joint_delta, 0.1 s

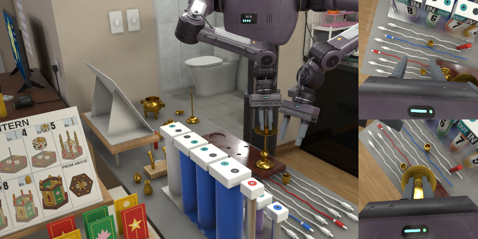R joints 77 -1 -114 104 -68 -48 -2, 368 77 190, 48 13 -87, 26 -97 0, 17. L joints 84 54 -112 110 -41 -22 -73, 492 167 213, 36 -21 -91, -50 -87 1, 50. Torso joints 879. Base. Camera 1552 199 733, -86 -33 -39, -34 94 -5

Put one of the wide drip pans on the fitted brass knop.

R479497466470561485459483 B500500500
